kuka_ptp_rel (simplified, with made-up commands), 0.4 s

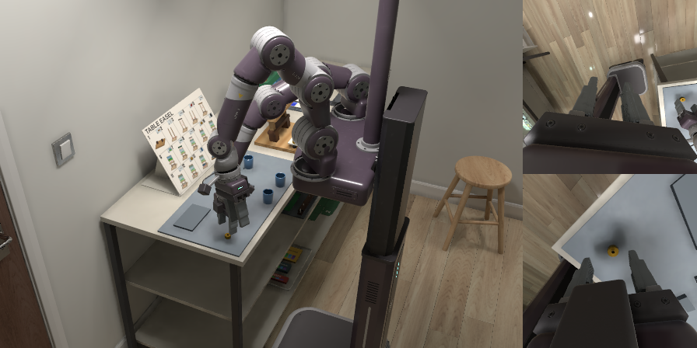R joints -45 70 32 52 0 26 -15, 378 133 868, 0 1 -100, 87 -50 0, 60. L joints 47 7 25 124 -27 33 -142, 192 412 1159, -25 9 -96, 84 -48 -27, 40. Torso joints 911. Base. Camera -347 1485 2112, 33 -76 -56, -91 -40 0

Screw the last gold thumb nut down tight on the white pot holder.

R: PTP_REL {A1 0.30, A2 1.09, A3 -0.31, A4 -0.73, A5 0.04, A6 0.04, A7 -0.33}
R: GRIP(37.6)
